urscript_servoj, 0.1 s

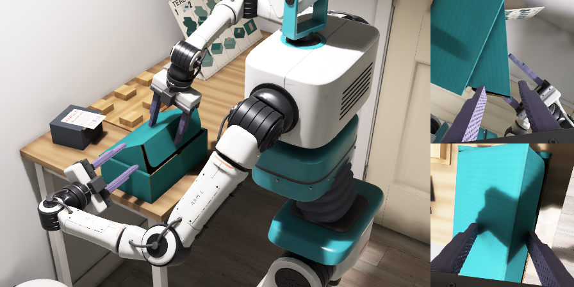R joints 96 6 -99 101 -103 82 7, 436 42 150, 30 0 -96, -96 1 -30, 79. L joints 18 37 -10 71 -52 95 -149, 440 204 153, -1 -100 0, 56 -1 83, 53. Torso joints 369. Base. Camera -460 1179 1106, 45 -69 -57, -84 -54 0
servoj([1.6747, 0.1106, -1.7232, 1.7564, -1.7954, 1.4385, 0.1147]) # right
rq_move(98) # right
servoj([0.3166, 0.6536, -0.1675, 1.2373, -0.9033, 1.6575, -2.5935]) # left
rq_move(149) # left
set_torso([0.369])
set_base([0.000, 0.000, 0.0000])

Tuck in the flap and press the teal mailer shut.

servoj([1.6738, 0.1099, -1.7259, 1.7555, -1.8013, 1.4367, 0.1169]) # right
rq_move(104) # right
servoj([0.3181, 0.6531, -0.1682, 1.2351, -0.9037, 1.6580, -2.5936]) # left
set_base([0.000, 0.000, -0.0001])
